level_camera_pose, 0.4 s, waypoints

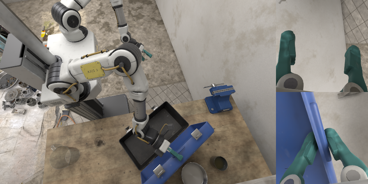R 146 620 -37, 81 15 -57, 9 -99 -12, 6. L 31 751 584, 69 64 -34, -58 77 28, 72. Camera 949, -4 92 39, 100 4 0
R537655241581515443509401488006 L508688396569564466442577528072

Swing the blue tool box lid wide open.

R541657235580518443512402486000
